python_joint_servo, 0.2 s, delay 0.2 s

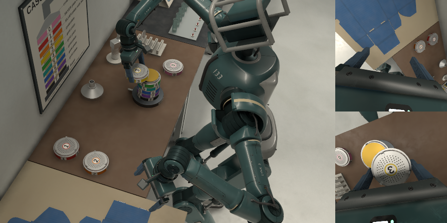R joints 116 38 -119 103 -58 78 -107, 408 -156 935, -24 9 -97, 34 94 0, 96. L joints 121 105 -95 123 -86 93 -132, 335 447 1014, 36 -8 -93, 45 -86 25, 110. Torso joints 337. Base. Camera 344 1127 2141, -4 -67 -74, -100 -3 9
right.servo_j([2.017, 0.668, -2.077, 1.793, -1.010, 1.360, -1.868])
right.gripper.move(0.096)
left.servo_j([2.109, 1.841, -1.661, 2.140, -1.496, 1.628, -2.301])
left.gripper.move(0.110)
torso.move(0.337)
base.move(0.000, 0.000, 0.000)

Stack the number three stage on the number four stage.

right.servo_j([2.062, 0.813, -2.116, 1.983, -1.051, 1.345, -1.826])
right.gripper.move(0.088)
left.servo_j([2.108, 1.843, -1.663, 2.141, -1.497, 1.625, -2.303])
